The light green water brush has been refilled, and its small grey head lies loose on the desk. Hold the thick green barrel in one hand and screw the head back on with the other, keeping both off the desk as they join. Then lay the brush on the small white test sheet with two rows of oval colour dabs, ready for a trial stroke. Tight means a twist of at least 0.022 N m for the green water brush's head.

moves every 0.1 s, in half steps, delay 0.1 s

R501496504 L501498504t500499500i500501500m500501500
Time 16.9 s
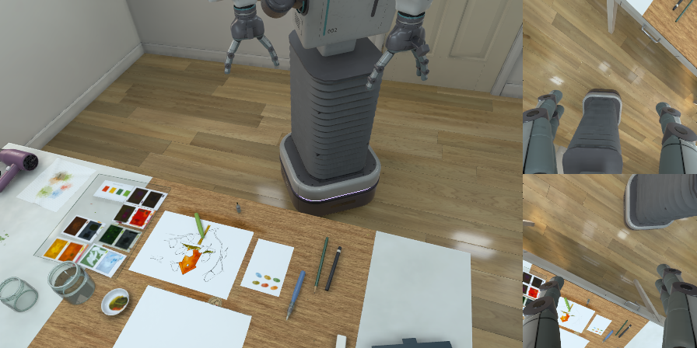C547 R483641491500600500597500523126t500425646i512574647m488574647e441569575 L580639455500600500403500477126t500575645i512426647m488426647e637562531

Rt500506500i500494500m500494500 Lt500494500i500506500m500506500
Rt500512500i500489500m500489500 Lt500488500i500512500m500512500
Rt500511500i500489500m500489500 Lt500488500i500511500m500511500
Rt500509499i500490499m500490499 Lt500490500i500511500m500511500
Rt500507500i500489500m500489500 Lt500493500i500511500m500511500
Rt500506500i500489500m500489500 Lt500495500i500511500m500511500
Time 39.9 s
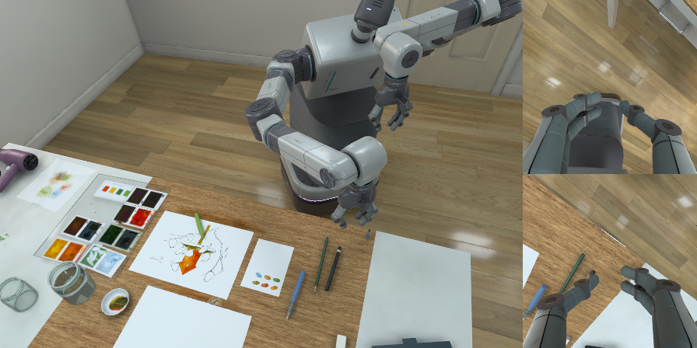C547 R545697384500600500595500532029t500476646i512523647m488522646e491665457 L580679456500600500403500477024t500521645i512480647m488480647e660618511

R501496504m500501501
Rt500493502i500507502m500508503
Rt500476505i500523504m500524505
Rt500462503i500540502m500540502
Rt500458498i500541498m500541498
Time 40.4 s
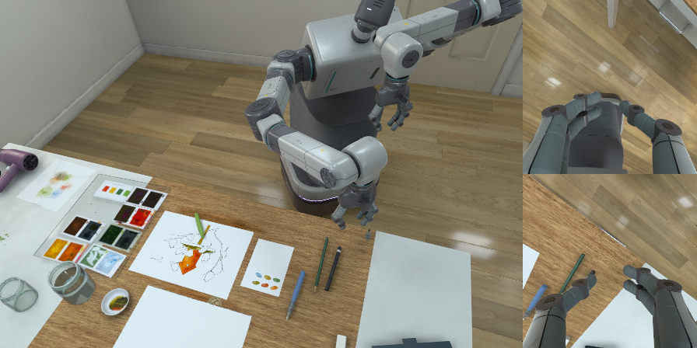C547 R545697384500600500595500532045t500468648i512531649m488531649e491665457 L580679456500600500403500477024t500521645i512480647m488480647e660618511

Rt500470495i500530495m500530495
Rt500483495
hold
hold
R495496504t500503500i500498500m500498500 L499498498498510501500
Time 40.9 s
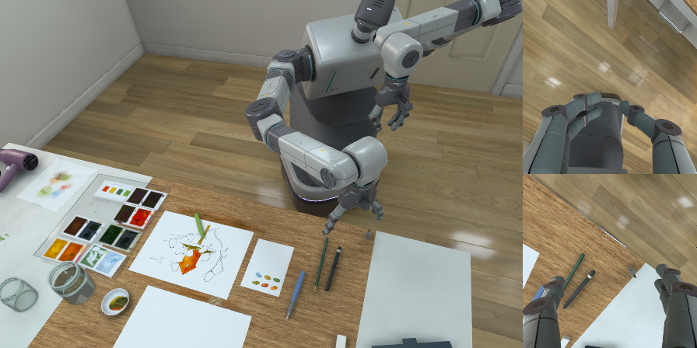C547 R545697384500600500595500532126t500425646i512573647m488573647e491665457 L580679456500600500403500477024t500521645i512480647m488480647e660618510

R485496505t500509500i500492500m500492500 L500500494496520501500
R473496507t500512500i500488500m500488500 L497502486496534501500
R463498508t500511500i500489500m500489500 L496504480494548502500
R451498510t500508500i500489500m500489500 L494506475492564503500e500530475
R441498513t500506500i500489500m500489500 L492506469491574503500e504548463
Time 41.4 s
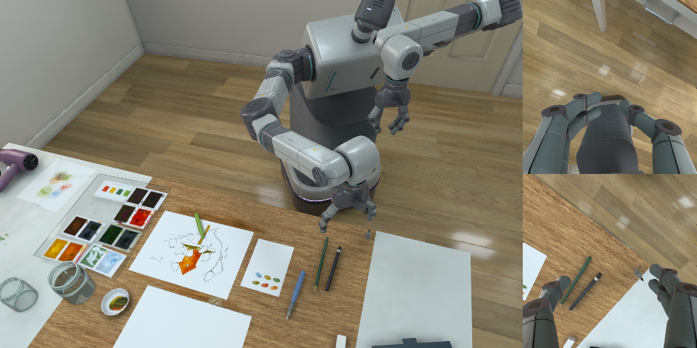C547 R539697385500600500595500532105t500438646i512560647m488561647e485666459 L579680452499600497400499506024t500521645i512480647m488480647e661622507

R429496515t500505500i500489500m500489500 L489508461489582499500e504564454
R416496515t500506500i500489500m500489500 L487512456487586500500e498564454
R406500516t500507500i500489496m500489496 L485516448487588498500e484548463
R403498518t500508499i500489491m500489492 L483514442486586496500
R399496519t500509499i500488486m500488486 L484516440485588494500
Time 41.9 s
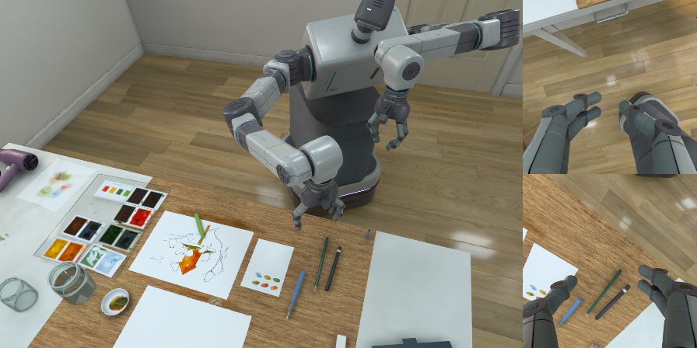C547 R518698388500600500595500532079t500447646i512543645m488543645e469667466 L576683440494599490430503572024t500521645i512480647m488480647e659634498

R397500519t500509496i500489487m500489487 L484518440483590493500
R401502518t500509493i500496493m500496493 L484516440483586493500e473538475
R399502519t500509490i500497496m500497496 L484516440482588491500e468530479
R399500519t500512487i500499499 L484516440482586489500
R397504519t500510496i500498499m500498499 L484518440479586488500
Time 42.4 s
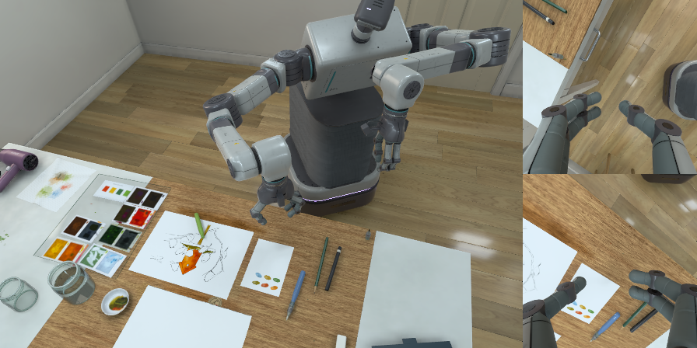C547 R494699392500600500595500532054t500460639i512531631m488532632e457669474 L571688425490598483494517598024t500521645i512480647m488480647e654641493

R398504517t500498501i500499500 L482516441479586486500
R399506519t500498499 L482516441478586484500e459530484
R401508518t500500495 L482518441480586484500e453528486
R403508518t500503497i500499500m500499500 L484516440477584482500e453530486
R411510517t500506498i500494498m500494498 L486518444477584480500e453534486
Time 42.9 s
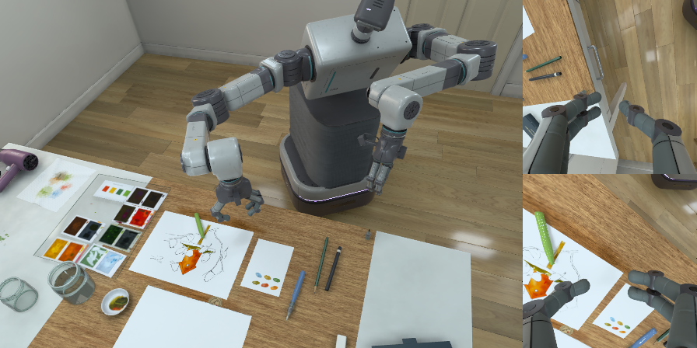C547 R467701396500600500595500532046t500466632i512530631m488530631e446670484 L566693408486596475565528570024t500521645i512480647m488480647e645649489

R418512514t500500499i500501500m500501500 L486516446476582478500e453530490
R429512513t500501499i500499500m500499500 L486514452476582478500e453528492
R437514513t500499499i500503501m500503501 L488512458476580478500e458526493
R449514511 L490510463478572478500e456526495
R457518510 L491512465479564480500e456524496
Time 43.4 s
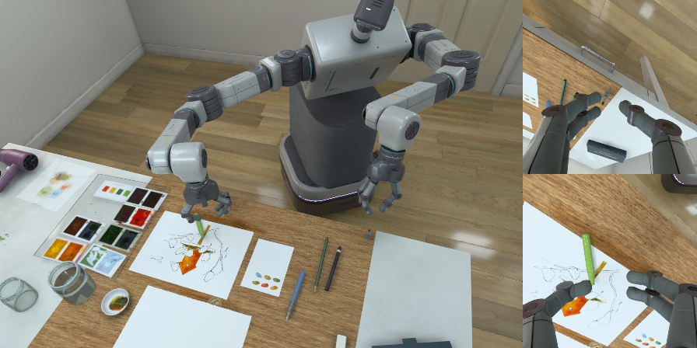C547 R446705399501600500595499532042t500469630i512528630m488528630e441671491 L562698394482593467598519502024t500521645i512480647m488480647e636655487

R466516507 L491510472482554483500
R477516508 L494508477485542486500
R487514506 L496506482488530489500
R497510503 L496504489494520494500
R501504502 L497504492497510497500
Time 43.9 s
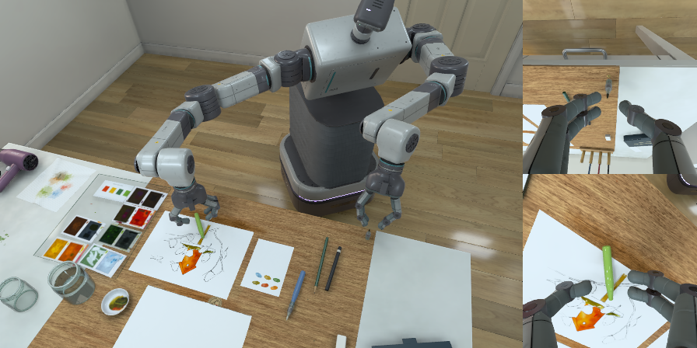C547 R438711401500600500595500532043t500469629i512530631m488530631e440673494 L559701385480590462590501456024t500521645i512480647m488480647e627659486

R503498501500498500500 L499502496
L501500502
hold
R501496504
R501496504
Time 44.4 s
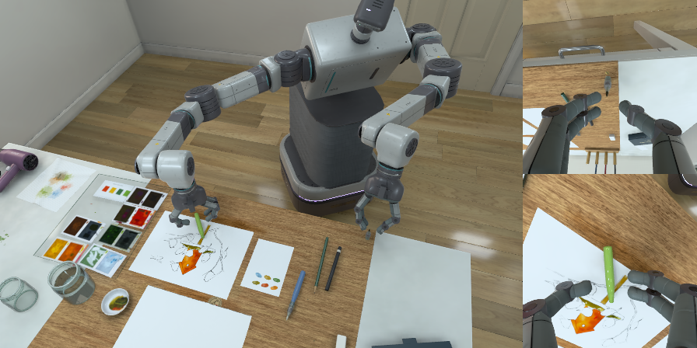C547 R438711401500600500595500533043t500469629i512530631m488530631e440673493 L559702383480590462589500453024t500521645i512480647m488480647e625660486

R501498504t500504500i500497500m500497500
R503506503t500507500i500495500m500495500
R501518504
R501524502i500495500m500495500
R501524502500498500500i500495500m500495500
R503518501t500501500i500495500m500495500
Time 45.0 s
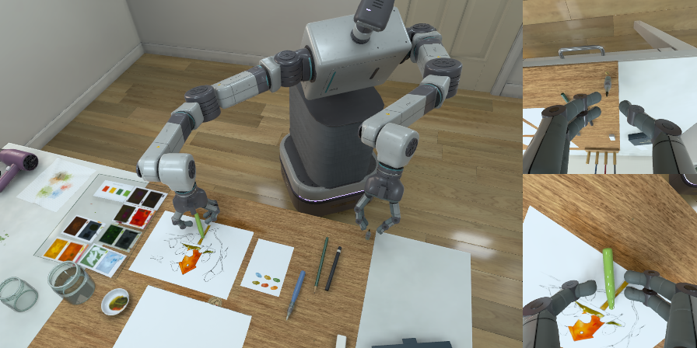C547 R438715401500600500595500533032t500475629i512525630m488525630e439674494 L559702383480590462589500454024t500521645i512480647m488480647e625660486

R503512503498498501500t500502500i500495500m500495500
R501504504t500503500i500495500m500495500
Rt500503500i500495500m500495500
R501496502t500504500i500495500m500495500
Rt500504500i500495500m500495500
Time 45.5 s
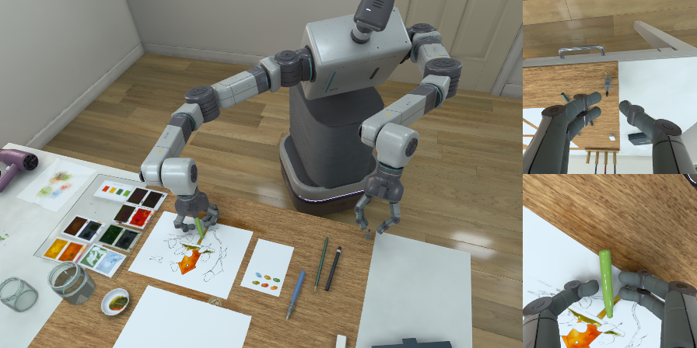C547 R438719401500600500594500534021t500479629i512517630m488517630e439674495 L559702383480590462589500454024t500521645i512480647m488480647e625660486

Rt500504500i500495500m500495500
Rt500504500i500495500m500495500
Rt500504500i500495500m500495500
Rt500501500i500495500m500495500
Rt500503498i500498499m500498499
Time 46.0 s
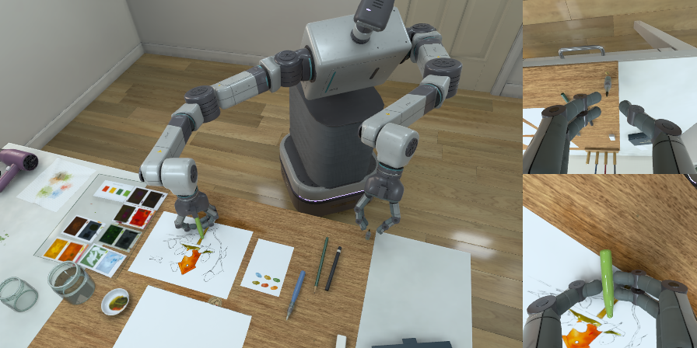C547 R438719401500600500594500534010t500483630i512511631m488511631e439674495 L559702383480590462589500454024t500521645i512480647m488480647e625660486

Rt500509495i500493496m500493496
Rt500515492i500489494m500489494 L502500506t500498500i500503500m500503500
Rt500515491i500488493m500489493 L502506506t500495500i500505500m500505500
Rt500514492m500489494 L503516508i500505500m500505500
L503526508t500495500i500506500m500506500
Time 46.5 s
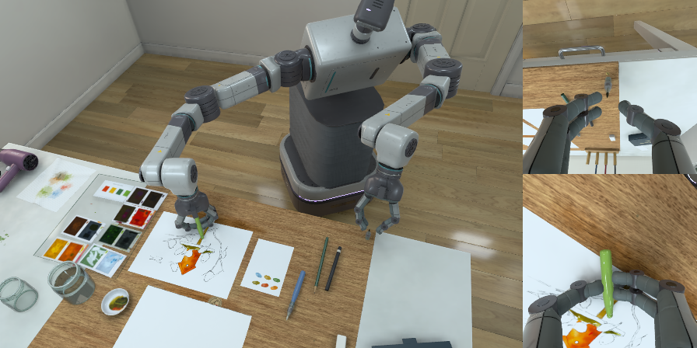C547 R438719401500600500594500534007t500485629i512510630m488510630e439674495 L559703384480590462589500454021t500520645i512482647m488482647e625660486

Rm500488494 L503530508t500495500i500506500m500506500
Rt500514492 L503530508t500495500i500506500m500506500
L503526508t500495500i500506500m500506500
L502518506t500495500i500506500m500506500
L503510503t500500501i500503500m500501500
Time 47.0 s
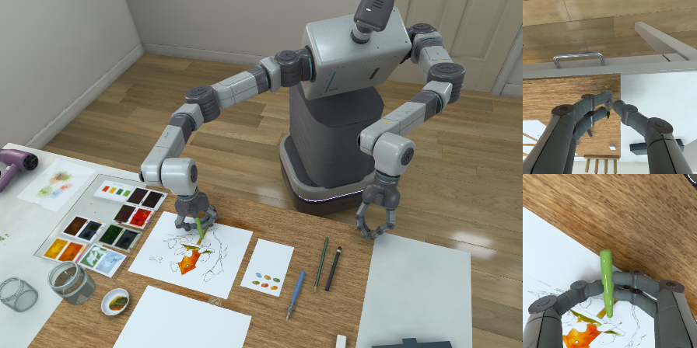C547 R438719401500600500594500534007t500485629i512510630m488509631e439674495 L559711384480590462589500454004t500512645i512491647m488491647e629664485

L503510503t500497498i500502498m500502498
Lt500495497i500503498m500504498e484504503
Lt500494497
Lt500495498
hold
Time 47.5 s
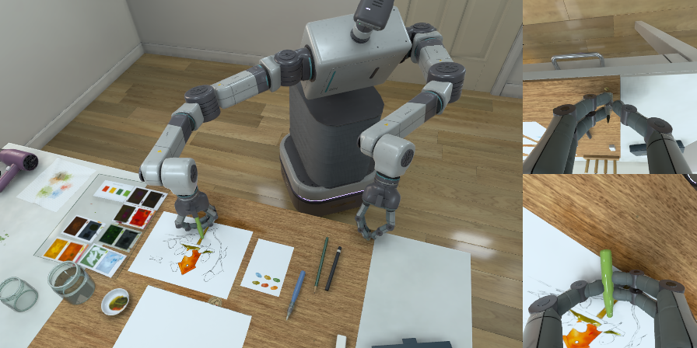C547 R438719401500600500594500534007t500485629i512510630m488509631e439674495 L559712384479590461589500454003t500511645i512492646m488492646e629664485

hold
R503490501 L502502506
R505482503 L503498508
R515472506 L503490509
R524466509 L504484511
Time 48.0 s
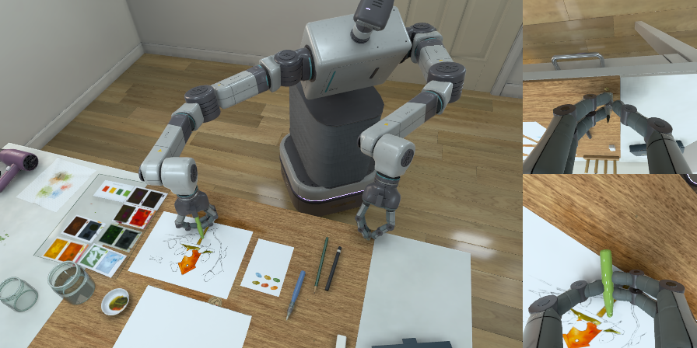C547 R438717401500600500594500534007t500485629i512510630m488509631e439674495 L559712384480590462589500454003t500511645i512492646m488492646e629663485

R536464513501496497500 L503474516503494503500
R550466517501492496500 L503468522508484510500
R564470521502484493500 L502464527515470518500t500497499i500502499m500503499
R575472524503478489500 L506464530520460523500
R589474525501472485500 L503462535527446529500
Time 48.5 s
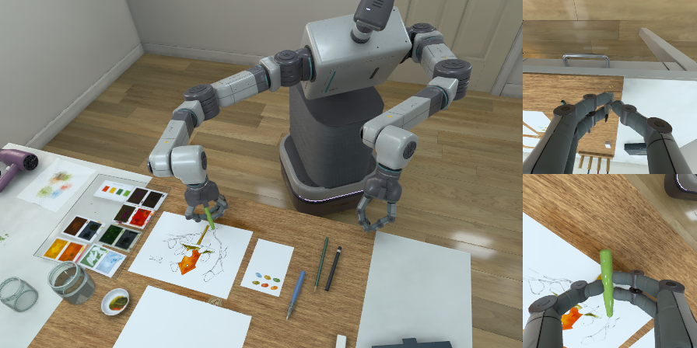C547 R451710404504600501591496541007t500485629i512510630m488509631e438673496 L559705389477591465594512468003t500511645i512492646m488491647e634660486

R595478527501468483500 L502462539534436533500e512488504
R601480530502466480500e504498492 L502460544539430535500e511486503
R603482531501466478500 L501458548541428535500e518486503
R603482531499466477500 L501462548542428530500
R603486531497466478500 L500464551545430527500
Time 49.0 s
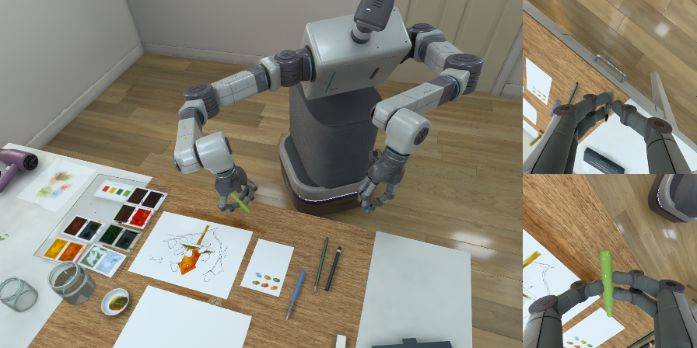C547 R473705410517598504576484563007t500485629i512510630m488509631e438673496 L559697398468592477589537525003t500511645i512492646m488491647e639657486

R598490529495466478500 L497468549546430525500
R594492528495466478500 L497468549547430522500e511492503
R589492527493466479500 L495470548551430519500e506490504
R584492525492468477500 L496472546552430517500e503490503
R580494524491468478500 L496476544553430514500e506494504
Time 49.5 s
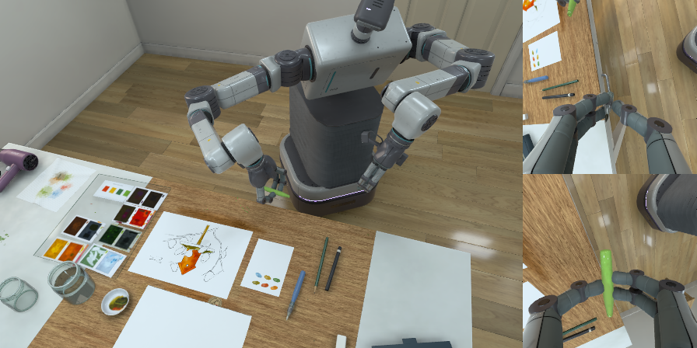C547 R499703418533594508549475583007t500485629i512510630m488509631e439674495 L558689410459591492546529584003t500511645i512492646m488491647e645653487

R573496522491468478500 L495478542552432512500e505494503
R568496520488468477500 L496480539554434510500
R563496519488470477500 L496482537557434506500
R557496519488470477500 L492486534558434504500
R552496517486470477500 L491488530559436501500e490498501
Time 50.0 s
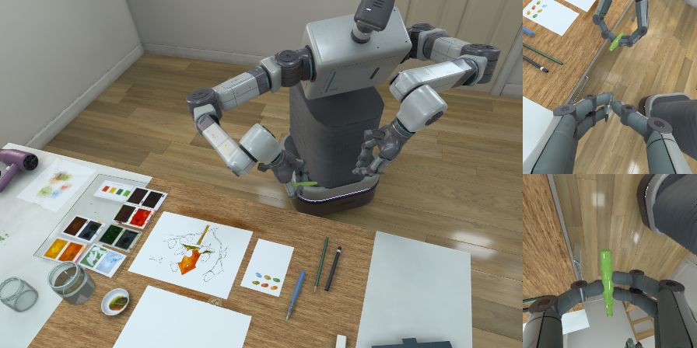C547 R519703423550586512515478596007t500485629i512510630m488509631e440677493 L556684421450586509480479596003t500511645i512492646m488491647e649651489

R547498514484472476500 L490490528561436499500e487498500
R540496512484474478500 L492492526560440497500e487500500
R536498513484474478500 L489498525558442496500
R531496511485478480500 L490500520553450493500
R524498509488482483500 L490502514544460494500
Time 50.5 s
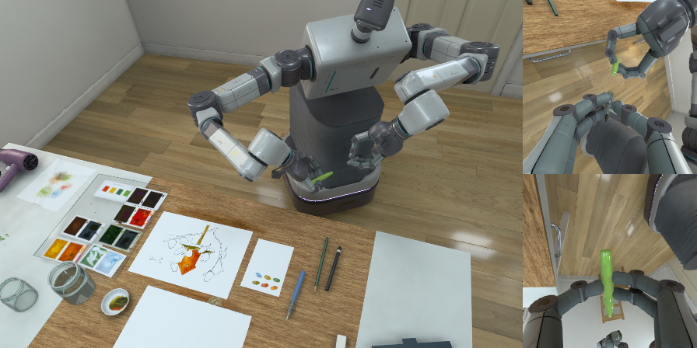C547 R530702426562577515490489599007t500485629i512510630m488509631e440679493 L553682427443579522440442555003t500511645i512492646m488491647e648649489

R520498508489486487500 L490504509536468494500
R517498507492490490500 L492504507526476496500
R512496504496494493500 L493504504518484496500
R506496504497496497500 L495502504509492497500
L497502503
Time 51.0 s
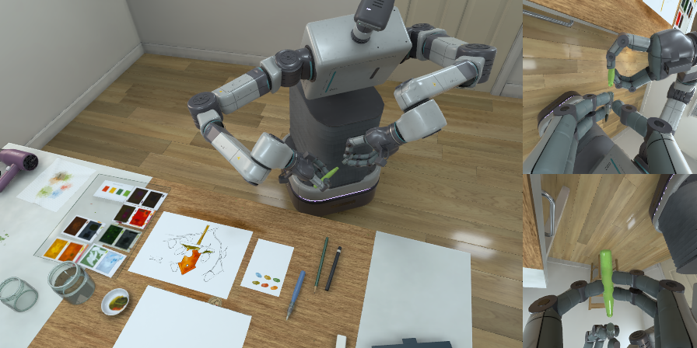C547 R535703427569571516477500597007t500485629i512510630m488509631e440681493 L550684429440575529427434517003t500511645i512492646m488491647e645651488

hold
hold
hold
hold
hold
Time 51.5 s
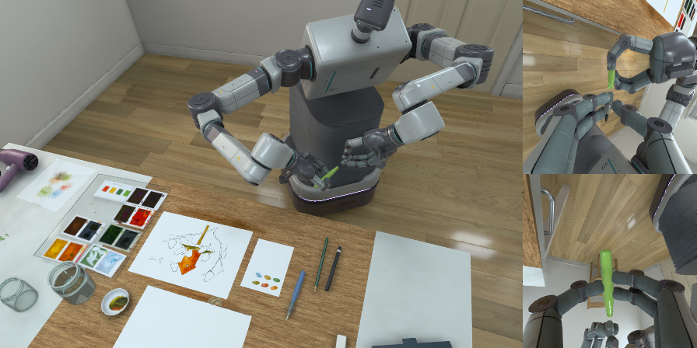C547 R534703428569571516477500597007t500485629i512510630m488509631e440681493 L550684429440575530426435517003t500511645i512492646m488491647e644651488

Lt500497499i500501500m500504498
hold
hold
L495500504500498494500
L489504504502498487500
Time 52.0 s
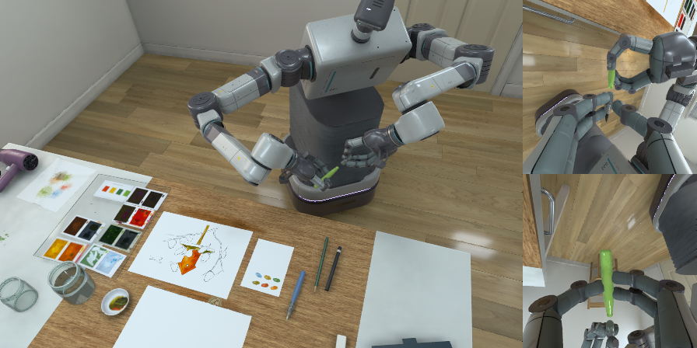C547 R534703428569571516477500597007t500485629i512510630m488509631e440681493 L550684429440575530426435517003t500511645i512492647m488491646e644651488

L487506504500498487500
L491506503
L497504503
L497502503
L497502503
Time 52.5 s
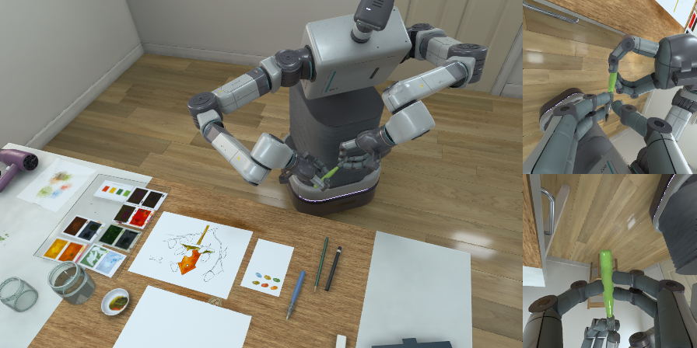C547 R534703428569571516477500597007t500485629i512510630m488509631e440681493 L547686429445579529422440516003t500511645i512492647m488491646e640650488

L497500503
L499500503e480502496
L499500503
L498502501
L499502503i500502499
